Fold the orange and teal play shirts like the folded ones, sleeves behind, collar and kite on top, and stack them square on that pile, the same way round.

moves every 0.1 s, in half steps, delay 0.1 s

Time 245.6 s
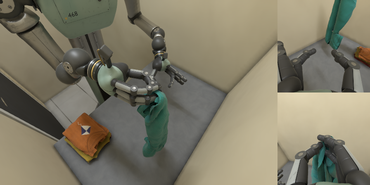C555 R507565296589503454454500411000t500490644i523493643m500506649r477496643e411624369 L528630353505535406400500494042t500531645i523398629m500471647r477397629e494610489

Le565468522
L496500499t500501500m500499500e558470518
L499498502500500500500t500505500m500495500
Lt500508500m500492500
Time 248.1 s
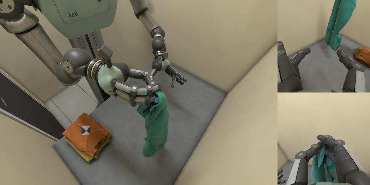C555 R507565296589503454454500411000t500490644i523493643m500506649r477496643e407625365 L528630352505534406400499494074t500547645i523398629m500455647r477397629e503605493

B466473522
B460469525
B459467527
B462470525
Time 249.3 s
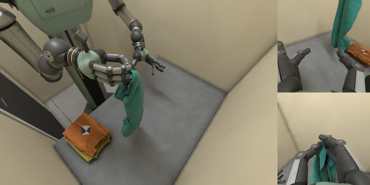C555 R492566315594504465465500406000t500489644i523496645m500506649r477500645e383625372 L506630373516534407402499482074t500547645i523398629m500455647r477397629e463606510

hold
hold
hold
hold
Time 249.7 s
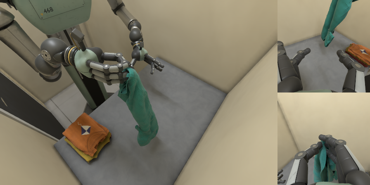C555 R490565315594503465465500406000t500489644i523496645m500506649r477500645e383625372 L504630374516534407402499482074t500547645i523398629m500455647r477397629e463605510

hold
R498498499 L494500495498498499500
R505498491500502500500 L495504488498496499500
R510498485500504500500 L497508482498496499500
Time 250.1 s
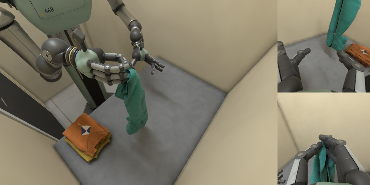C555 R490565315594503465465500406000t500489644i523496645m500506649r477500645e383625372 L504630373517534407402499482074t500547645i523398629m500455647r477397629e463606510

R512498484500504500500 L499510480498494499500
R513498485500504500500 L498510477497494500500
R510498485500504500500 L497510479497494500500
R512498484500504500500e511496491 L496510478498494499500
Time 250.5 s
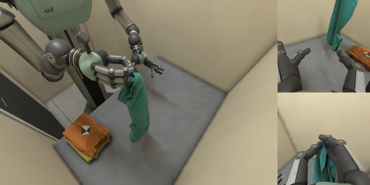C555 R494565311593504462462500407000t500489644i523496645m500506649r477500645e386624372 L504632369521532408402499478074t500547645i523398629m500455647r477397629e459610505

R514498483500506500500e506496481 L495510475498494499500
R514498481500506500500e504496477 L497512476498494499500
R514498481501504498500e505496476 L498512475497492497500
R516498482501504498500e510496482 L497514473497492497500
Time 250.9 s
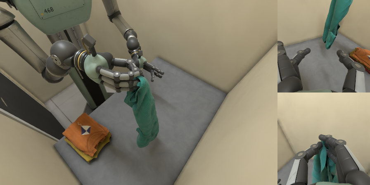C555 R497565307591504459459500409000t500489644i523496645m500506649r477500645e388623368 L504635363525531408404500474074t500547645i523398629m500455647r477397629e455614499

R516498482500506500500 L497512473497492500500
R516498482498506499500t500506498r500499500 L497512476497494500500
R514498483498504499500t500507497i500499500m500489495r500498499 L498512477497494497500
R514498483500504500500t500509497m500488495 L497512476497494497500
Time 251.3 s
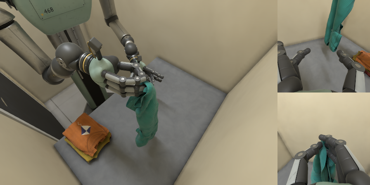C555 R501565303590503456456500410000t500489644i523496645m500506649r477500645e391622366 L504638357530529409405500469074t500547645i523398629m500455647r477397629e450618492

R514496483500506500500t500510496i500498499m500487494r500497499 L497510476498494499500
R513498485t500508496m500488494r500499499 L497510479498494499500
R512498486500504500500t500504498i500501500m500490495r500501500 L497508482497494500500
R510498488m500490496e507494482 L497508485497494500500
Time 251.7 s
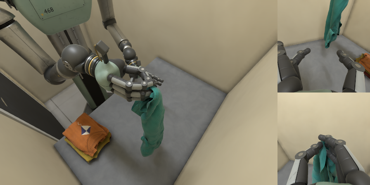C555 R505565299588503453453500412000t500489644i523495644m500506649r477498645e394620364 L504641352534527410407500464074t500547645i523398629m500455647r477397629e446620486

R508498491500502500500e501494477 L496506486498496499500
R502500494500502500500e499498483 L497504492
hold
hold
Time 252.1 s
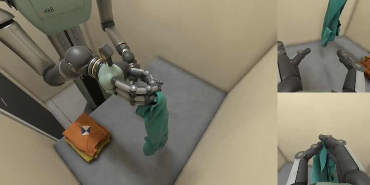C555 R507565297587504451451500413000t500489644i523496645m500506649r477499645e395619361 L504642349537526411408500462074t500547645i523398629m500455647r477397629e444621482

hold
hold
hold
R494498500
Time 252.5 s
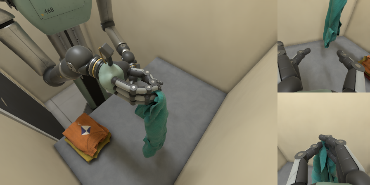C555 R507565297587504451451500413000t500489644i523496645m500506649r477500645e395619361 L504643349537526411408500462074t500547645i523398629m500455647r477397629e444621482

hold
hold
hold
hold
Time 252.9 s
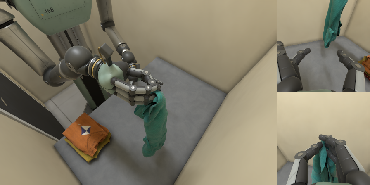C555 R507565297587504451451500413000t500489644i523496645m500506649r477500645e395620361 L504643349537526411408500462074t500547645i523398629m500455647r477397629e444621482

hold
hold
hold
hold
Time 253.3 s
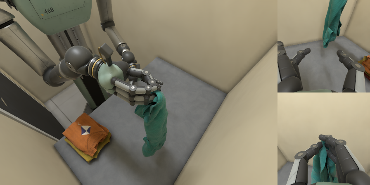C555 R507565297587504451451500413000t500489644i523496645m500506649r477500645e395620361 L504643349537526411408500462074t500547645i523398629m500455647r477397629e444621482

hold
hold
hold
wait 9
L493508486498496499500
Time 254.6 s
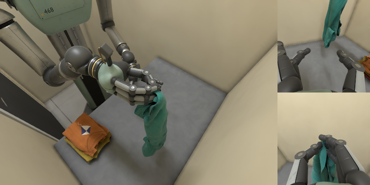C555 R507565297587504451451500413000t500489644i523496645m500506649r477500645e395620361 L504643349537526411408500462074t500547645i523398629m500455647r477397629e444621482

L488516474498494499500
R497498500 L488522465497492500500
L489522461496490499500
L493524459495490496500
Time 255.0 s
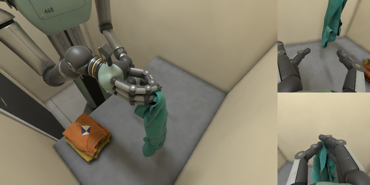C555 R507565297587504451451500413000t500489644i523496645m500506649r477500645e395620361 L503646343541524412410500457074t500547645i523398629m500455647r477397629e441623477

L496522459495490496500
L501522459496490499500
L506516460496490499500
L510512461497492497500
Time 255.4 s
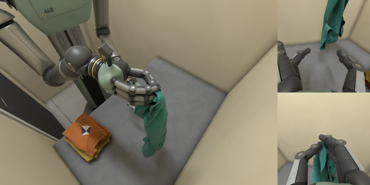C555 R507565297587504451451500413000t500489644i523496645m500506649r477500645e395620361 L503651334548520415413500451074t500547645i523398629m500455647r477397629e437624465

L516510461498492499500
L523508461498492499500
L524506463498494499500
L526506464500496500500
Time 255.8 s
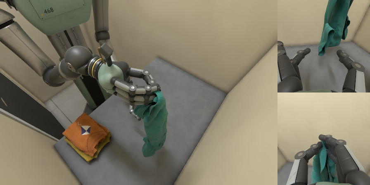C555 R507565297587504451451500413000t500489644i523496645m500506649r477500645e395620361 L507654325553518417416500446074t500547645i523398629m500455647r477397629e438625454

L526504467500496500500
L526500473500496500500e534502466
L524498476500496500500e542502476
L516498487e529502485
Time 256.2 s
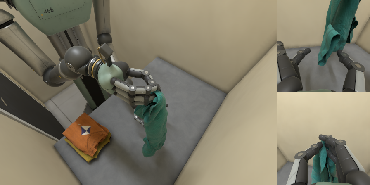C555 R507565297587504451451500413000t500489644i523496645m500506649r477500645e395619361 L513655318556518419418500443074t500547645i523398629m500455647r477397629e443626446

Le511500494
hold
L496498502
hold
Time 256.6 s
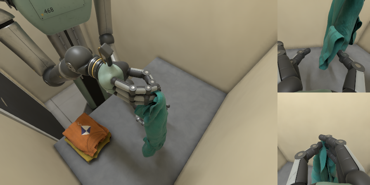C555 R507565297587504451451500413000t500489644i523496645m500506649r477500645e395619361 L514655317556518419418500443074t500547645i523398629m500455647r477397629e446626444

hold
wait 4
Lt500497500m500504500
L497498500t500495500m500505500
Lm500505500
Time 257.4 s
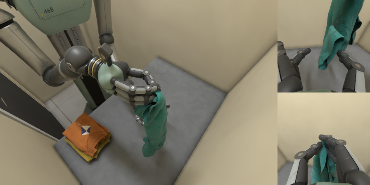C555 R507565297587504451451500413000t500489644i523496645m500506649r477500645e395619361 L514655317556518419418500443072t500546645i523398629m500456647r477397629e446626444

L498496499t500496500m500505500
L498496499t500496500m500505500
Lt500496500m500505500
L497498500t500496500m500505500
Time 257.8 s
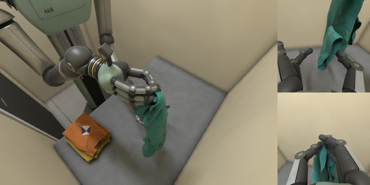C555 R507565297587504451451500413000t500489644i523496645m500506649r477500645e395619361 L514655316556518419418500443061t500541645i523398629m500462647r477397629e446626444

L497498500t500495500m500505500
L497498500t500495500m500505500
Lt500495500m500505500
Lt500495500m500505500
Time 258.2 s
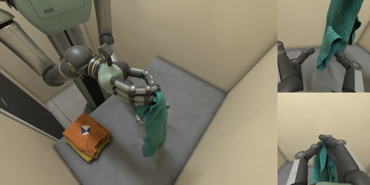C555 R507565297587504451451500413000t500489644i523496645m500506649r477500645e395619361 L514655316556518419418500443051t500536645i523398629m500468647r477397629e446626444

Lt500495500m500505500
Lt500495500m500505500
Lt500494500m500505500
Lt500494500m500505500
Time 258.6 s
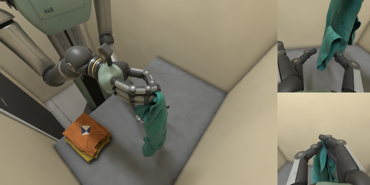C555 R507565297587504451451500413000t500489644i523496645m500506649r477500645e395619361 L514655316556518419418500443040t500531645i523398629m500473647r477397629e446626444

Lt500494500m500505500
Lt500494500m500505500
Lt500494500m500505500
Lt500494500m500505500
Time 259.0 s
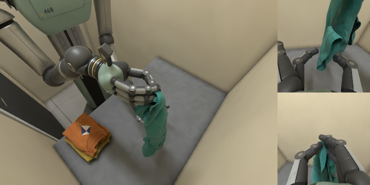C555 R507565297587504451451500413000t500489644i523496645m500506649r477500645e395619361 L514655316556518419418500443028t500525645i523398629m500479647r477397629e446626444

Lt500494500m500505500
Lt500494500m500505500
Lt500494500m500505500
Lt500494500m500505500
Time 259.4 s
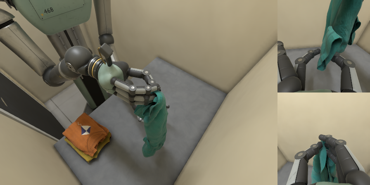C555 R507565297587504451451500413000t500489644i523496645m500506649r477500645e395619361 L514655316556518419418500443016t500518645i523398629m500484647r477397629e446626444

Lt500494500m500505500
Lt500494500m500506500
Lt500494500m500506500
Lt500494500m500506500
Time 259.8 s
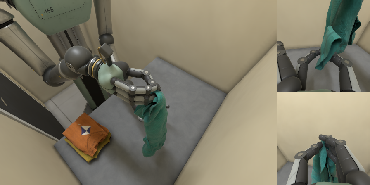C555 R507565297587504451451500413000t500489644i523496645m500506649r477500645e395619361 L514655316556518419418500443004t500512645i523398629m500490647r477397629e446626444

Lt500494500m500506500
Lt500493499m500507499
Lt500494499m500506499
Lt500491496i500501501m500513494r500502502
Lt500485493i500506505m500522489r500506505
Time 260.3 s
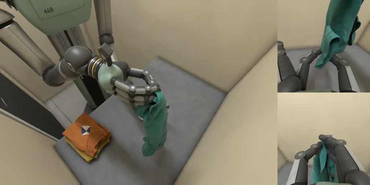C555 R507565297587504451451500413000t500489644i523496645m500506649r477500645e395619361 L514655316556518419418500443000t500509647i523398629m500491649r477397629e446626444

Lt500481490m500529484
Li500506505r500506505
Li500506505r500506505
Li500506505r500506505
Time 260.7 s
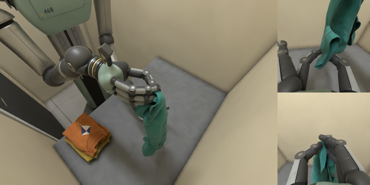C555 R507565297587504451451500413000t500489644i523496645m500506649r477500645e395619361 L514655316556518419418500443000t500509646i523404634m500491649r477403634e446626444

Li500507505r500507505
hold
hold
Li500503502r500504502
Li500503502r500504502
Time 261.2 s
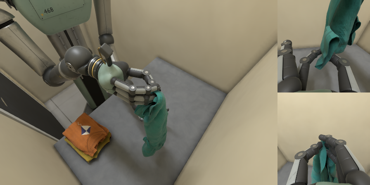C555 R507565297587504451451500413000t500489644i523496645m500506649r477500645e395619361 L514655316556518419418500443000t500509646i523411640m500491649r477411640e446626444

Lr500504502
Li500501500r500505503
L500496503r500505502
L511488515502500494500i500501500r500504502
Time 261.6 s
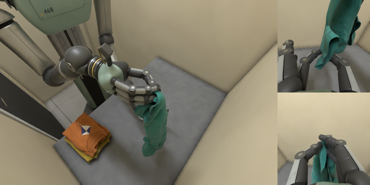C555 R507565297587504451451500413000t500489644i523496645m500506649r477500645e395619361 L514655316556518419418500443000t500509646i523414642m500491649r477416643e446626444

R499500502 L522480527505502488500i500504502r500503501
R500502503500502500500 L529476533509502484500i500505503r500503501
R499502504 L532472536512502484500i500505502
R499502504 L534470537512502484500
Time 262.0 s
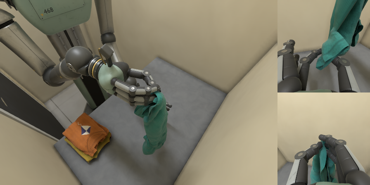C555 R507566297587504451451500413000t500489644i523496645m500506649r477500645e395619361 L519651321557517420418511444000t500509646i523418643m500491649r477421645e448626448

R499502502 L535468539510504482500
R497502500500502500500 L538464538511504481500i500502501
R497502500 L540462540513502479500
R497502503500502500500 L537460540514504478500e541498538
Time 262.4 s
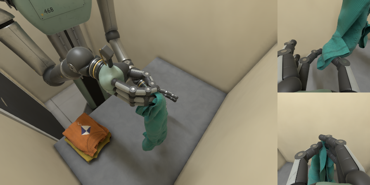C555 R507567297586504450450500414000t500489644i523496645m500506649r477500645e394620362 L527644329557516420419527448000t500509646i523421644m500491649r477422645e454627456

R497502503 L537458540514504478500e545496539
R497502503500502500500 L537456537512504476500
R499504502 L537454537514502475500
R497504500500502500500 L537452537517502475500
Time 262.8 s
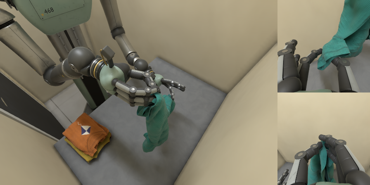C555 R507567297586504449449500414000t500489644i523496645m500506649r477500645e394620362 L536635337557515420424545454000t500509646i523422645m500491649r477422645e463626465

R496502499 L537448537518504473500
R494502500502502501500 L535446536516504472500
R496504502 L535446536515502473500
R497502500500502500500 L534446532517502475500
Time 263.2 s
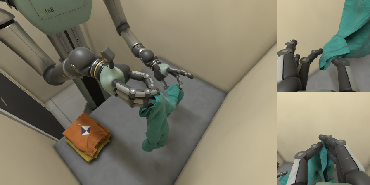C555 R507569297585505448448500415000t500489644i523496645m500506649r477500645e394620363 L544624345558513420434565463000t500509646i523422645m500491649r477422645e471623472

R496502499500502500500 L530442529518504473500
R497502500500502500500 L527442526518504473500
R496502502500502500500 L523444525517504475500
R496502502502502501500 L520442523515502473500e546474524
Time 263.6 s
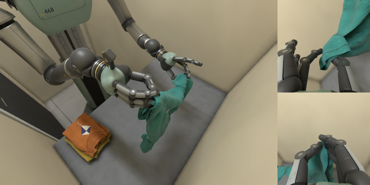C555 R507570296584505447447500416000t500489644i523496645m500506649r477500645e394620363 L551612351559513420447581474000t500508646i523422645m500491649r477422645e481619479

R496502499 L517442520515502473500e544474519
R496502499500502500500 L517442517515502473500
R496504499 L515442516515502476500
R497504500500502500500 L514444515514502478500
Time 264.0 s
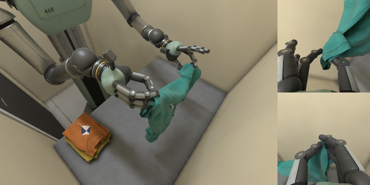C555 R507571296584506446445500416000t500489644i523496645m500506649r477500645e394620364 L556600356560510420464592485000t500508646i523422645m500491649r477422645e490613484

R496502499 L510446513514502478500
R494502500 L510446513514500478500
R494502500500502500500 L508448509513500479500
L506450508511502481500
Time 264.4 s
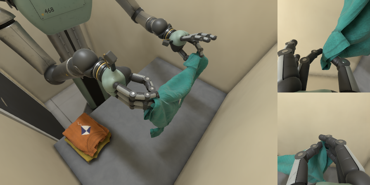C555 R507572296583506445445500417000t500489644i523496645m500506649r477500645e394621364 L559589358560509421480598496000t500508646i523422645m500491649r477422645e497608487

R497502500 L503454508510502482500
R497502500502500501500 L502454507510502482500
L502460504509500484500
R494498500500502500500 L500476503505500491500
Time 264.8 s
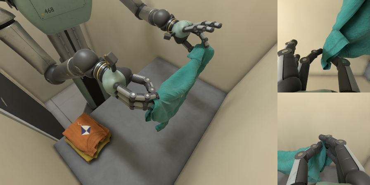C555 R507572296583507444444500417000t500489644i523496645m500506649r477500645e394621365 L561579360561507421493600504000t500508646i523422645m500491649r477422645e503603489

hold
L496496502
hold
hold
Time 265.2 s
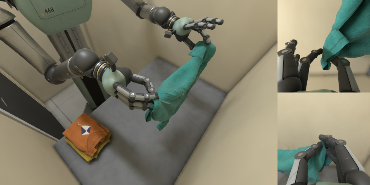C555 R507573296582507444443500418000t500489644i523496645m500506649r477500645e394621365 L561577360561507421495600505000t500508646i523422645m500491649r477422645e505602489

R497498500
L496498499
L494498498
hold
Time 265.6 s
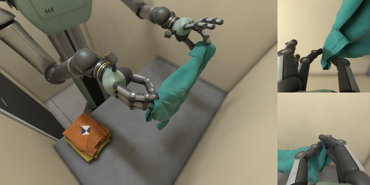C555 R507573296582507444443500418000t500489644i523496645m500506649r477500645e394620365 L561578360561507421495600505000t500508646i523422645m500491649r477422645e505602489

hold
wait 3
Le488514490
Le468536475
Le455548464
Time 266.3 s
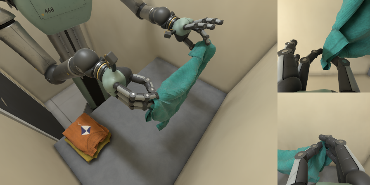C555 R507572296582507444443500418000t500489644i523496645m500506649r477500645e394620365 L561577360561507421495600505000t500508646i523422645m500491649r477422645e504603488

Le453550457
Le453546454
Le454542452
Le454538447
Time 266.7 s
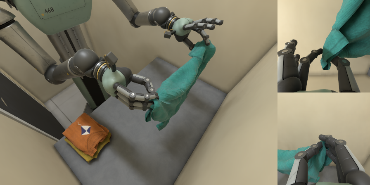C555 R507573296582507444443500418000t500489644i523496645m500506649r477500645e394620365 L561578360561507421495600505000t500508646i523422645m500491649r477422645e493613480

Le453534444
L496498502e456528444
Le473516464
hold
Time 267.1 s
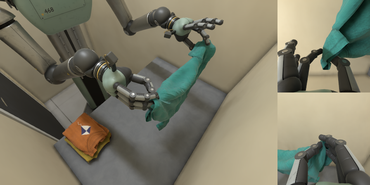C555 R507572296582507444443500418000t500489644i523496645m500506649r477500645e394620365 L561578360561507421495600505000t500508646i523422645m500491649r477422645e483621468

hold
hold
hold
hold
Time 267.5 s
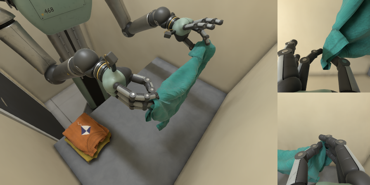C555 R507573296582507444443500418000t500489644i523496645m500506649r477500645e394620365 L561578360561507421495600505000t500508646i523422645m500491649r477422645e482621467

hold
R491516495502500501500 L493494496
R489534491 L488492490
R489544488503500503500 L485490487
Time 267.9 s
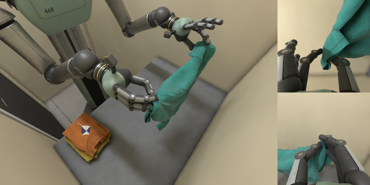C555 R506575295582508444443500418000t500489644i523496645m500506649r477500645e393621365 L560577359561507421495600505000t500508646i523422645m500491649r477422645e482621467

R488548487503500505500 L482488484500502497500
R489552488503498505500 L482488484
R492556491503498505500e479506497 L482488484
R494556492503500505500e481506497 L480488483500502500500
